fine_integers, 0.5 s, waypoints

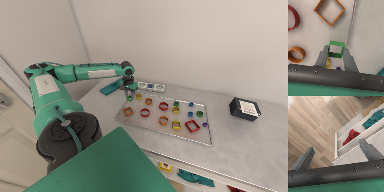R 429 -444 266, 0 0 -100, 0 100 0, 110. L 407 538 68, -1 0 -100, -40 92 0, 35. Base. Head 48 41. Camera 108 63 553, 51 56 -65, 74 -67 0
42930,-44423,26573,0,-31400,-8,11000,40653,53839,6762,6409,-30682,-39,3525,0,0,0,8362,7120

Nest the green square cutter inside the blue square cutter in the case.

43009,-44399,26552,0,-31403,-9,11000,60585,57214,7379,8179,-30230,-49,3136,-7,-7,-2,8348,7119
